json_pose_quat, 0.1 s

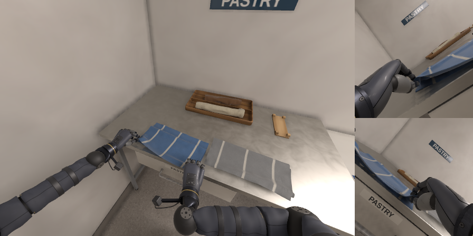R 460 22 892, 67 -5 -74, 74 2 67, 0, tips 18 50 121, 21 64 124, 5 50 126, -12 54 121, -27 56 109. L 573 321 897, 68 -25 -69, -65 24 -72, 0, tips 16 -42 124, 17 -51 125, 6 -45 63, -10 -43 56, -22 -42 51. Base. Head 11 40. Camera 133 17 1449, 75 15 -64, 20 -98 0
{"right": {"position": [0.460, 0.022, 0.892], "rotation": [0.274, 0.660, 0.659, 0.233], "gripper": 0.000, "thumb": [0.018, 0.050, 0.121], "index": [0.021, 0.064, 0.124], "middle": [0.005, 0.050, 0.126], "ring": [-0.012, 0.054, 0.121], "little": [-0.027, 0.056, 0.109]}, "left": {"position": [0.573, 0.321, 0.897], "rotation": [0.223, -0.526, 0.755, -0.322], "gripper": 0.000, "thumb": [0.016, -0.042, 0.124], "index": [0.017, -0.051, 0.125], "middle": [0.006, -0.045, 0.063], "ring": [-0.010, -0.043, 0.056], "little": [-0.022, -0.042, 0.051]}, "base": [0.000, 0.000, 0.000], "head": [0.200, 0.699]}

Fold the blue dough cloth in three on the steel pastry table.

{"right": {"position": [0.462, 0.022, 0.895], "rotation": [0.273, 0.659, 0.660, 0.236], "thumb": [0.018, 0.069, 0.111], "index": [0.021, 0.055, 0.122], "middle": [0.005, 0.041, 0.121], "ring": [-0.012, 0.054, 0.122]}, "left": {"position": [0.574, 0.320, 0.899], "rotation": [0.220, -0.525, 0.756, -0.322], "thumb": [0.019, -0.071, 0.109], "index": [0.023, -0.022, 0.109], "ring": [-0.011, -0.043, 0.056], "little": [-0.021, -0.041, 0.051]}, "head": [0.198, 0.700]}
